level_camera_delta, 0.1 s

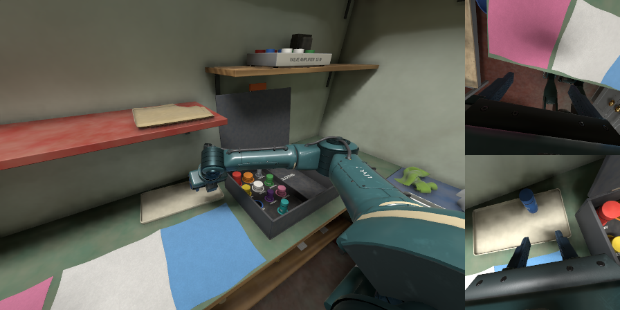R -98 400 471, -24 82 52, 91 0 42, 51. L -390 287 15, 0 100 0, 84 0 55, 110. Base. Head -33 30. Camera 497, 0 50 87, 100 0 0

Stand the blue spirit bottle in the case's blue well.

R471509521500500500500 E500501
